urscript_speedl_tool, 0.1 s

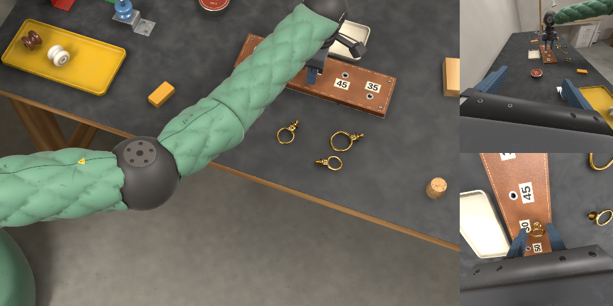R 174 1252 840, 0 100 0, -29 0 -96, 40. L -295 1069 1158, 89 24 -39, -45 29 -85, 110. Camera 1301, -1 89 45, 100 1 0

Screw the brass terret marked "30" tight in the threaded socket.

speedl(in_tool([-0.003, 0.004, 0.003, 0.00, -0.01, -2.07]), a=5) # right
rq_move(162) # right
speedl(in_tool([0.000, 0.000, 0.001, 0.00, 0.00, 0.00]), a=5) # left
rq_move(0) # left
